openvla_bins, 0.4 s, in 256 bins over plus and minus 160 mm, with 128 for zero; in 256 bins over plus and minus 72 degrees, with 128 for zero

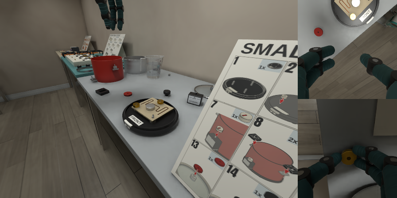R 513 254 58, -2 86 50, -67 -39 64, 17, tips 0 -17 145, 12 16 146, -12 18 146. L -104 -218 330, 0 88 48, -11 47 -87, 40, tips 0 29 146, 12 -28 147, -12 -28 146. Base. Head 36 29. Camera 272, 0 -88 -48

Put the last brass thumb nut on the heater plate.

127 74 100 128 111 119 3 128 128 128 128 128 128 128 128 128 128 128 128 128 128 128 80 128 128 128 128 128 128 128 128 128 128 128 128 128 128
